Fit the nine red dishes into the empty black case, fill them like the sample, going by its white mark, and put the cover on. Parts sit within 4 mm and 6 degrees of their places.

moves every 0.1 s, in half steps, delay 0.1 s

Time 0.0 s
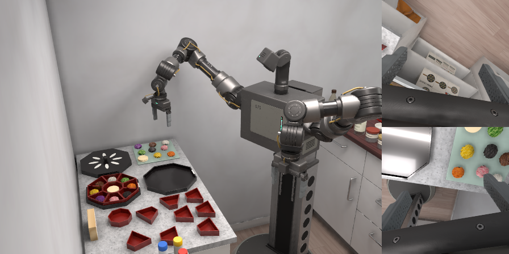C525 R455706715500600500435500576110e489621766 L584698544500600500566500425110e645619549

hold
R504494495
R514474481496500499500
R534438455490500499500
R561400433487500499500e535458496
R594372426487498497500e549448495
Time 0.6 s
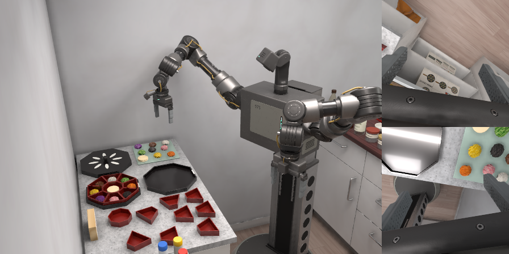C525 R460697709500600495435504576110e492618765 L583698544500600500566500425110e645619549

R624354431488496495500e565440496
R649354447e579438497
R665368472503498497500e585442500
R667392494507498498500e588450502
R652418511510500501500e584458504
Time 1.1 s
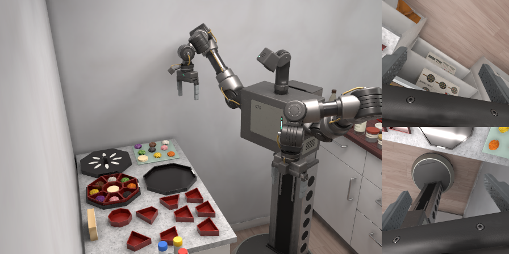C525 R497661695502600491433508574110e510602765 L584698544500600500566500425110e645619549

R626446520513502501500e570470505
R592468522511504502500e553480503
R552484516
R519494506
R502500501503500497500
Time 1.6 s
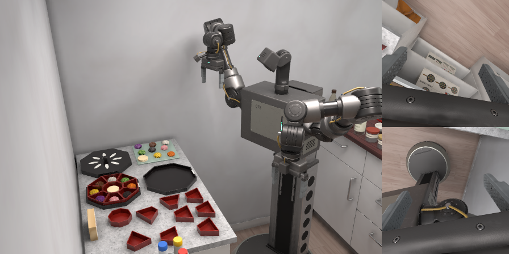C525 R522650699498600499434500575110e527595766 L584698544500600500566500425110e645619549

hold
hold
hold
B500500496
B501500488
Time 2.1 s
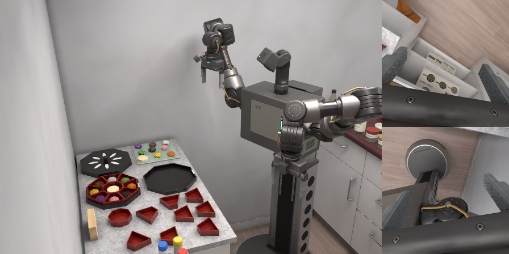C525 R522650699500600500434500575110e527595766 L584698544500600500566500425110e645619549

B502500479
R499500502 B503500471
L496500502 B503500464
B504500456
R500500503 B504500449
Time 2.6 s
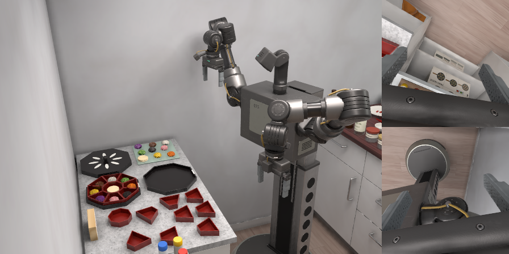C525 R523650708500600500442500582110e534595772 L568698546500600500558500418110e632619546

B505500442
B506500436
B506500432
L497500500 B506500428
B506499425
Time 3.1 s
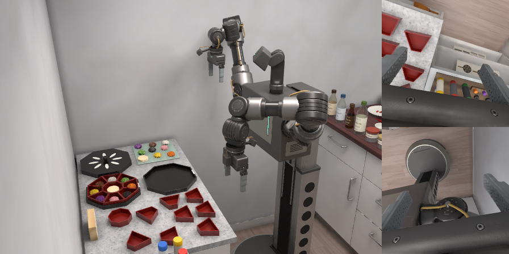C525 R528650726500600500463500593110e553595786 L534698559500600500537500407110e598619543

B507499421
B507499419
B507499420
B507499419
R502500501 B507499420
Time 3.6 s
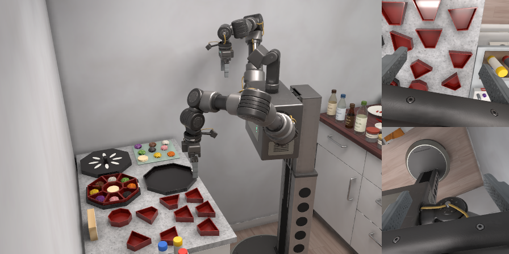C525 R541650747500600500493500600110e583595796 L496698586500600500507500400110e552619551

B507499421
B507499424
B506499428
B506499432
B505500437
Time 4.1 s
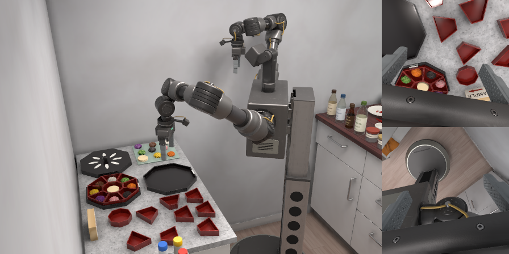C525 R559650763500600500523500597110e613595798 L468698622500600500478500403110e512619573

B505500442
B504500448
B504500455
L501500498 B503500461
R498500499 B503500470
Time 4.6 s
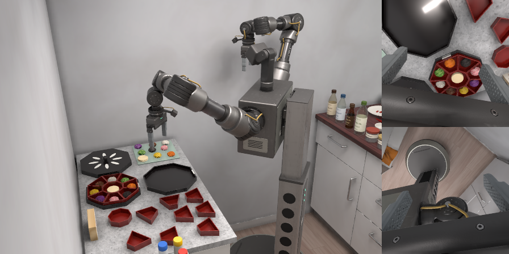C525 R574650770499600500542500591110e635595793 L457698650500600500458500409110e488619595

B502500478
L500500497 B501500487
L501500496
R500498497
hold
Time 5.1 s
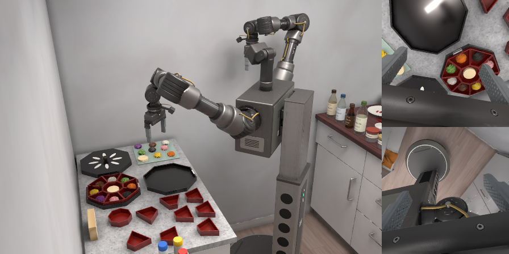C525 R578650772500600500547500588110e642595790 L454698658500600500453500412110e481619603

hold
hold
hold
R500498500 L500498500
R500490500e500490500 L500490500e500490500
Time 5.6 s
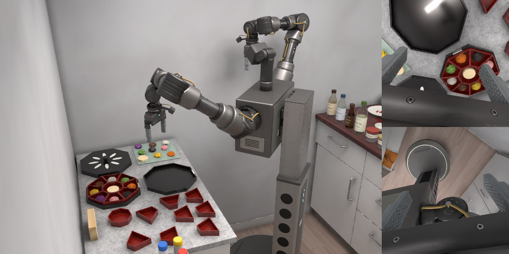C525 R578650772500600500547500588110e641595790 L454698658500600500453500412110e481619603

R501478498e502478501 L500478500e500478500
R501468498e500466503 L500468500e500466500
R502458501e500460500 L501460498e500460500
R502450501e499454492 L501450498e503454500
R500448500e501452487 L500448500e503454500
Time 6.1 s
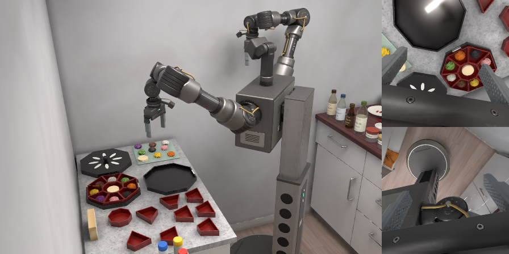C525 R578641772500600500547500588110e641588790 L455690658500600500453500412110e481612603

R498450499e501452490 L500450500e502454501
R500456500e498456499 L500454500e500456500
R500458500e499458502 L500458500e500458500
R500460503e500460503 L502460501e500458500
R499460502e500458500 L502458501e500458500
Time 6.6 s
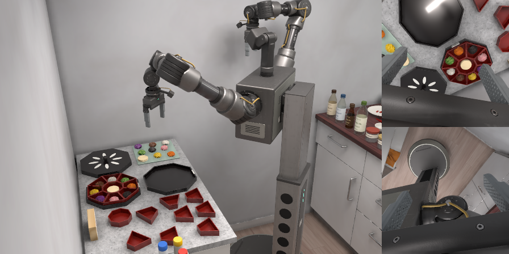C525 R578629772500600500547500588110e642576788 L454677658500600500453500412110e482600603

R500458500e500458500 L500458500e500458500
R501456498e500458500 L500456500e500458500
R501460498e500460503 L500460500e500460500
R500462500e500460503 L500460500e500460500
R499460502e500458500 L500460500e500460500
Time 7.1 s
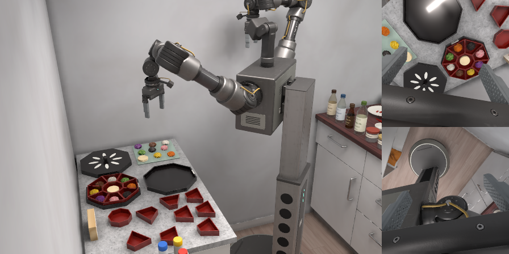C525 R578618771500600500547500588110e642565788 L455666658500600500453500412110e482589603

R502460501e500460500 L500460500e500460500
R500458500e500460500 L500460500e500460500
R500460500e502460501 L500460500e500460500
R500458500e500458500 L500458500e500458500
R500458500e500458500 L500458500e500458500
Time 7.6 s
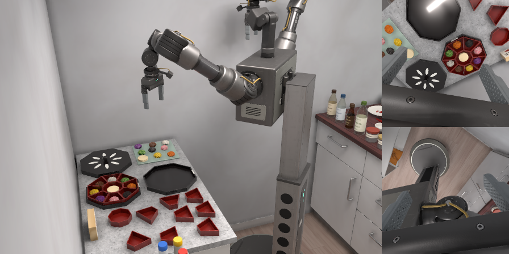C525 R578607772500600500547500588110e642554788 L454655658500600500453500412110e482578603

R500464500e499462507 L500464500e498460499
R500474500e500468516 L500474500e496466499
R500486500e501482511 L500486500e496480499
Re500494503
hold
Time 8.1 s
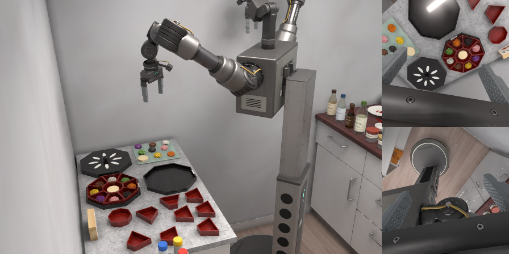C525 R578600772500600500547500588110e641545790 L454648658500600500453500412110e481569603

hold
R501498498
hold
L498510493500502500460
L492534479500504500460
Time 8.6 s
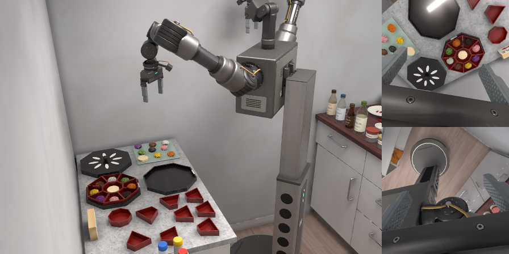C525 R578600772500600500547500588110e641545790 L454649658500600500453500412110e481569603

L483564464500506500460
L474590448500510500460
L469604438500514500460e480562459
L470608437500514500460e480576456
L472606438500516500467e481584454
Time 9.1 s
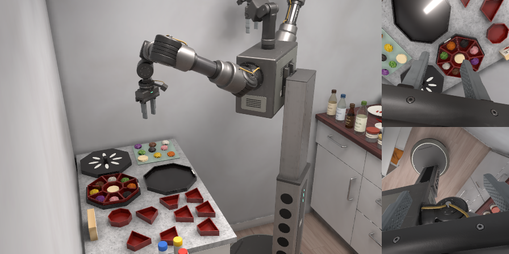C525 R577600772500600500547500588110e642545790 L449670646500600500445500416041e477581595

L472606438502518501500e486590456
L472606438500518503500e491586458
L472608438499518502500e493588465
L469608438499518502500e498588466
L469608438502520501500e502586470
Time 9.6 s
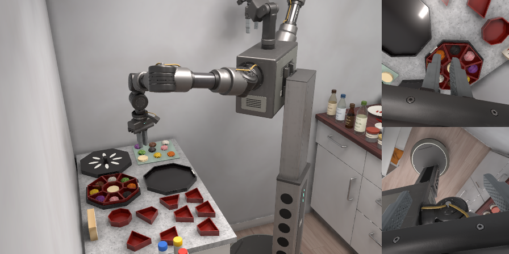C525 R578600772499600500547500588110e642545790 L441699629501600500432500426015e473604584

L469606438502520501500e504578477
L470606437499518502500e502572486
L470608437500518503500e501568493
L470606440502516501500
L470606440500516503500
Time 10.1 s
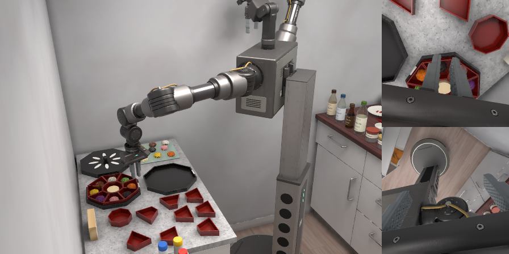C525 R578600771499600500547500588110e642545790 L433728612501600500421501439015e473624580

L469606441500516503500
L471596445500512503500
L476580455502508501500
L482554471502506501500
L491524489
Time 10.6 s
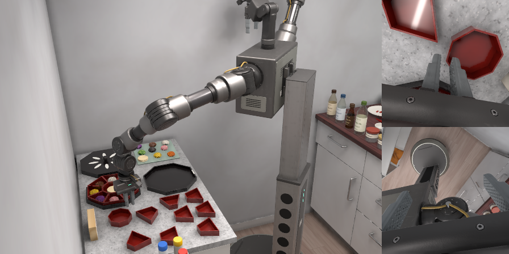C525 R577600771500600500547500588110e641545790 L426753598501600500415501448015e470639586

hold
L502498501499500502500
hold
hold
L500514500
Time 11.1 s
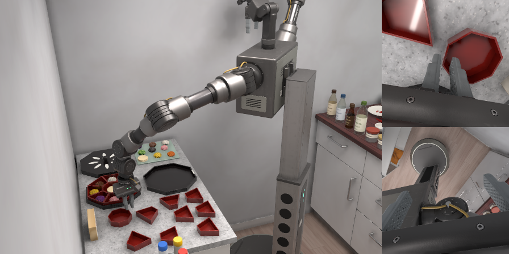C525 R578600772500600500547500588110e641545790 L426755597500600500414500449015e470641587

L500526500500502500500
L500532500
L500530500500502500500
L502518501500502500500
L500506500
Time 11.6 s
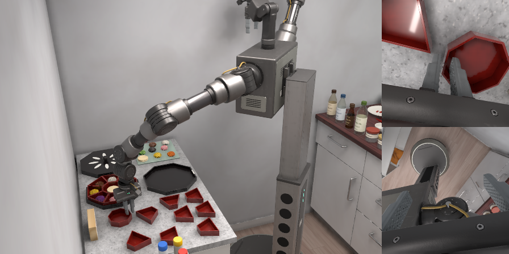C525 R578600772500600500547500588110e641545790 L426761597500600500413500450015e469646590

hold
hold
L500500500500500500485
hold
hold
hold
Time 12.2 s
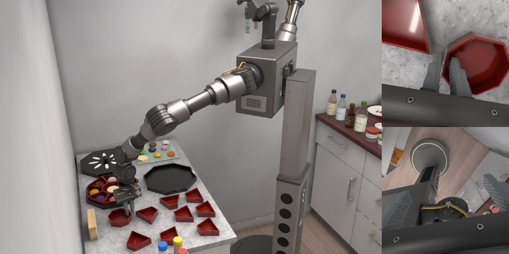C525 R578600772500600500547500588110e641545790 L426762597500600500413500450007e469647591

hold
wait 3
L502470501
L503440505500502500500
L522430530500512500500
L547440559500524500500
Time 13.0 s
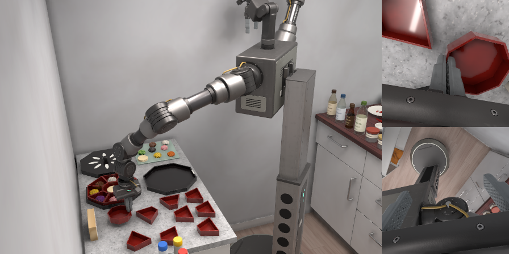C525 R577600772500600500547500588110e641545790 L426756597500600500413500451002e470642588

L562464584500534500500
L571490599501540498500
L574504601500544497500
L574506604501546498500e481500531
L574504604501546498500
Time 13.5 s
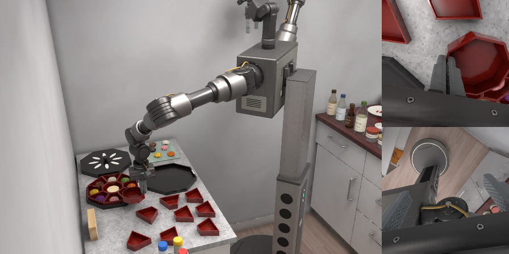C525 R578600772500600500547500588110e641545790 L442748619500600500402500480002e471636585

L575504600500546500500
L576502601500546500500
L575502603500546500500e469514579
L575504603501542498500e469516590
L572504600501536498500e472516595
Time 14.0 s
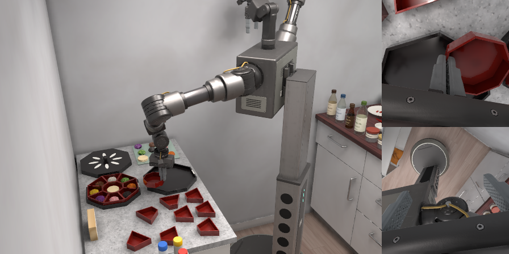C525 R578600771500600500547500588110e641545790 L462749647499600500403499523002e463639600

L561504582500528500500e480518586
L545502561500520500500
L526500534
hold
hold
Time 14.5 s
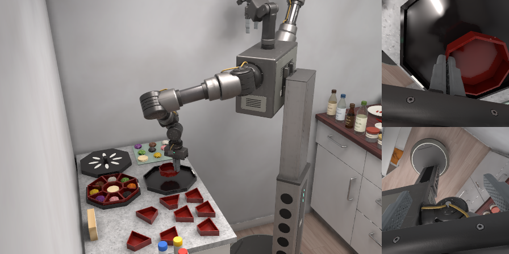C525 R578600772500600500547500588110e641545790 L476750666500600500411500545002e459643620

hold
hold
hold
L500500503
hold
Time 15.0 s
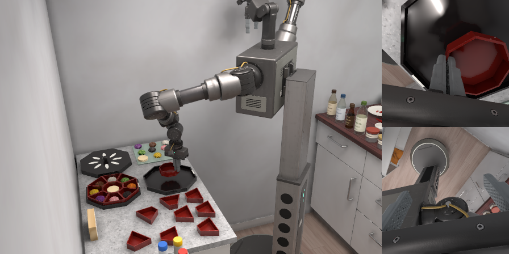C525 R578600772500600500547500588110e641545790 L476750666500600500410500545002e459643620

hold
hold
L498520499
L497538497
L500540497
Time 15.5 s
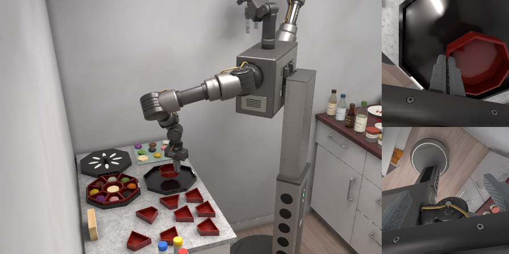C525 R578600772500600500547500588110e641545790 L476753666500600500410500545002e459644620

L500532500
L500524500
L500520500
hold
hold
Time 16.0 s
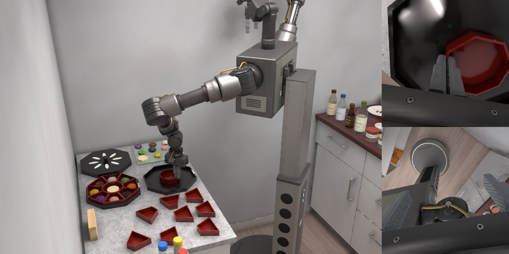C525 R578600772500600500547500588110e641545790 L476760666500600500410500545002e460650621

hold
hold
L500500500500500500513
hold
hold
hold
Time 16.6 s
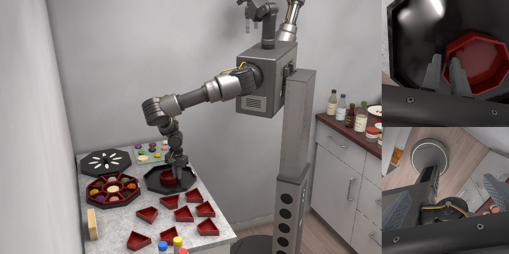C525 R578600772500600500547500588110e641545790 L476760666500600500410500545015e460650621

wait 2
L501482498
L503462497
L513456485500490500500
L528464468498478499500e499478470
L546482442498462499500e508492451
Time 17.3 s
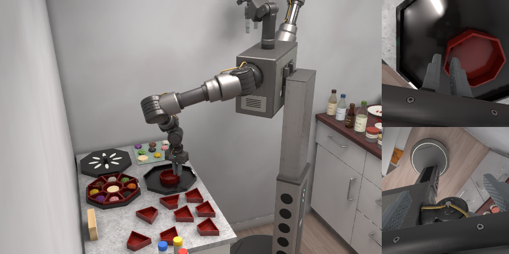C525 R578600772500600500547500588110e641545790 L477754665500600500409500542015e460647618

L559500427500452500500e517506435
L568508416500446500500e527520423
L569508414500442500500e539528409
L567506417500444500500e547528406
L566506422500450500500e547518413
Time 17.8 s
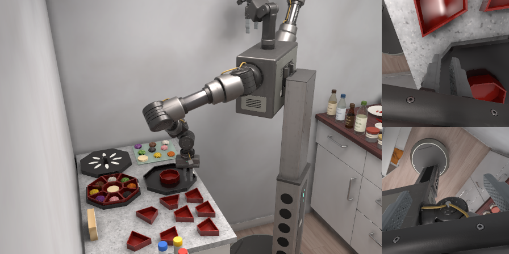C525 R578600772500600500547500588110e641545790 L492753646500600500400500499015e465649600

L552506437500464500500
L538504453500478500500
L520502477500490500500
hold
L500500500
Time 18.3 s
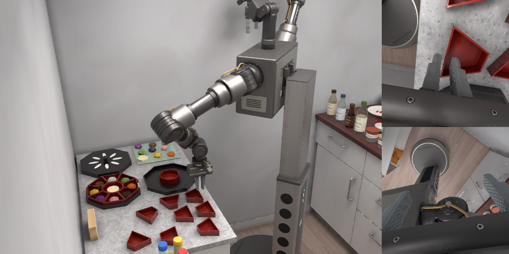C525 R578600771500600500547500588110e641545790 L504754631500600500405500470015e475652584

hold
L500502500
L497514500
L496528499
L497534500
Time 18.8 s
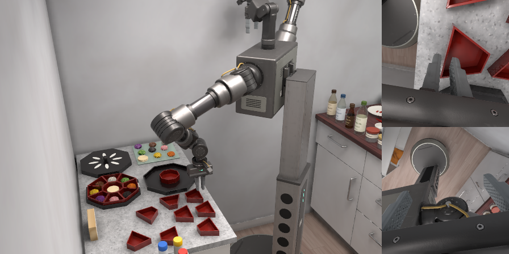C525 R578600772500600500547500588110e641545790 L504755631500600500405500470015e475652584

L499532502
L499520502
hold
hold
hold
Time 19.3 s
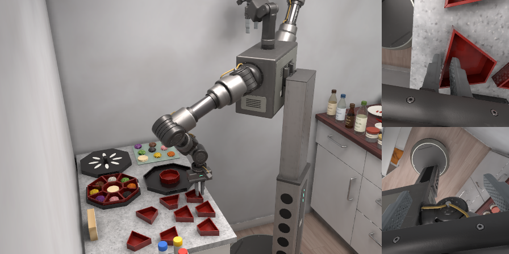C525 R577600772500600500547500588110e641545790 L504762631500600500405500470015e476656585

hold
L500500500500500500485
hold
hold
hold
hold
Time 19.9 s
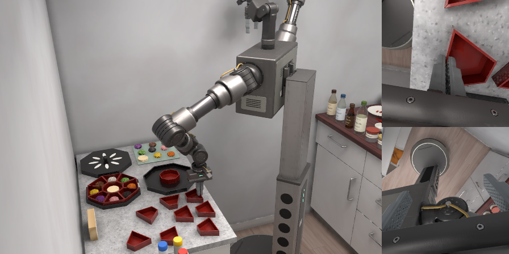C525 R578600772500600500547500588110e641545790 L504762631500600500405500470002e476656585

hold
L500474500
L499448504
L493436529e468468533
L490438557
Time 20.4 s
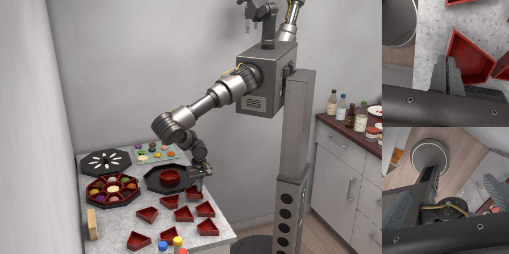C525 R578600771500600500547500588110e641545790 L503755632500600500405500470002e475653584

L483462586498500499500
L479490606
L478504616498498499500
L479506615
L482504612e480502623
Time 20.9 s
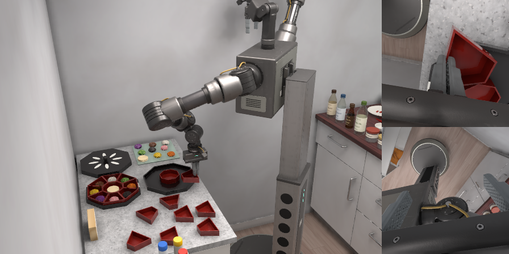C525 R577600772500600500547500588110e641545790 L498749657501600500405501469002e462651612

L483504607e489498616
L485504590
L489502567502498501500
L493502536
hold
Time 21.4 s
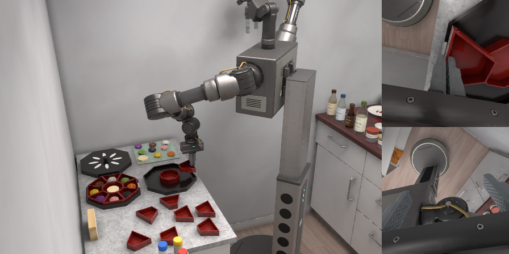C525 R578600772500600500547500588110e641545790 L495750680500600500405500468002e460652638

hold
hold
hold
hold
L502516501
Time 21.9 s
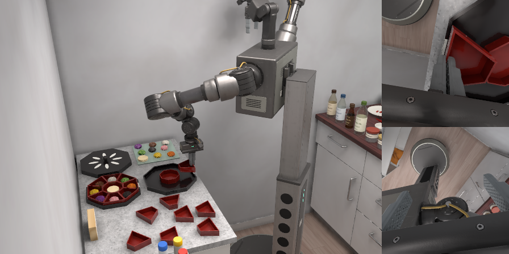C525 R578600771500600500547500588110e641545790 L494750681500600500405500468002e460652639

L500532500
L497530497
L494518498500500500500
L496514499
L497516500
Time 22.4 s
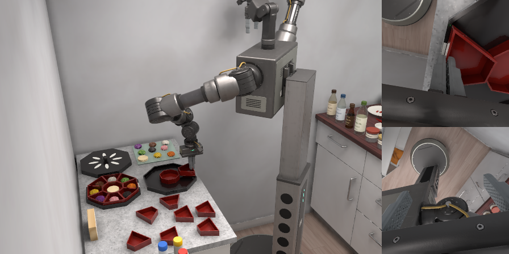C525 R578600771500600500547500588110e641545790 L494756680500600500405500468002e461656638

L500520500
L500524500
L500516500
hold
hold
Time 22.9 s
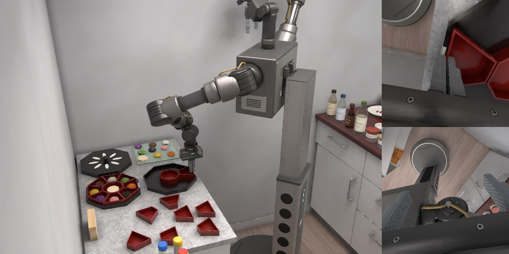C525 R578600772500600500547500588110e641545790 L494760681500600500405500468002e462659638

hold
L500502500500500500513
hold
hold
hold
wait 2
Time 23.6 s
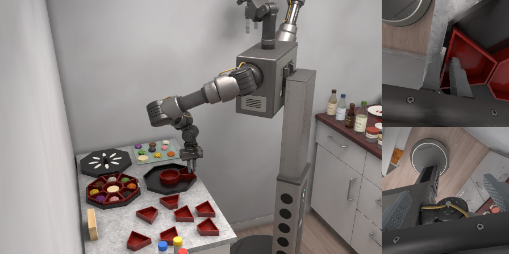C525 R578600772500600500547500588110e641545790 L493761681500600500405500468015e462659638

hold
hold
L501498498
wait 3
L500482500
L501462496
